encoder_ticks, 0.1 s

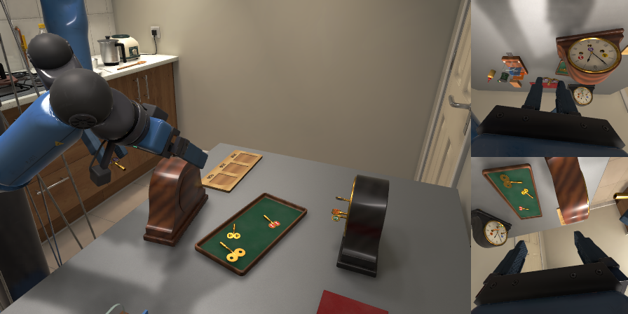R joints -6 23 103 50 -103 -54, 553 3 224, 10 76 -65, -99 13 0, 94. L joints -47 6 133 -24 -107 21, 423 -32 207, 59 -8 -80, 21 98 6, 29. Torso joints 717. Base. Camera 892 -471 493, -38 82 -44, 91 42 0
1975,2309,3222,2611,871,1437,94,1508,2112,3556,1778,831,2287,29,717,0,0,2048

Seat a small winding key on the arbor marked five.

1914,2286,3221,2623,864,1401,94,1450,1981,3616,1686,893,2422,19,717,0,0,2048
